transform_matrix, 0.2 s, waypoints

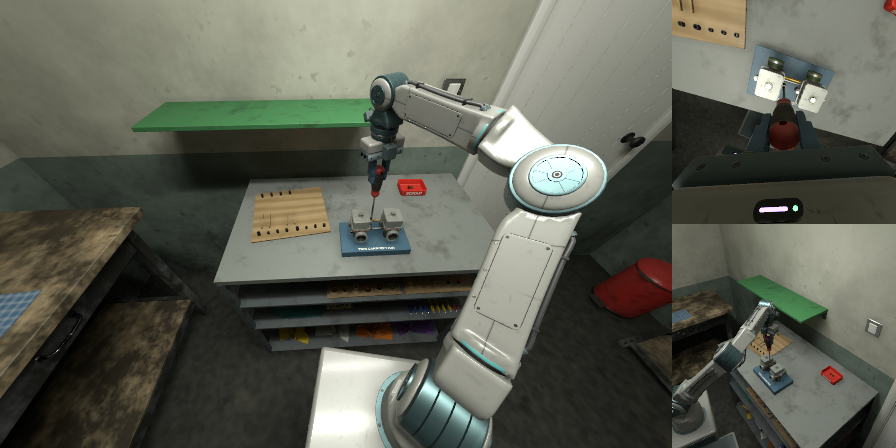R 574 114 292, -1 -1 -100, 55 -83 0, 31. Camera 4 161 672, 69 9 -72, 13 -99 0
matrix: 0.834 0.552 -0.013 0.574 0.551 -0.834 -0.010 0.114 -0.016 0.002 -1.000 0.292; gripper: 0.031

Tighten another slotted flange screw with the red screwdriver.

matrix: 0.834 0.551 -0.012 0.574 0.551 -0.834 -0.008 0.114 -0.014 0.001 -1.000 0.291; gripper: 0.023
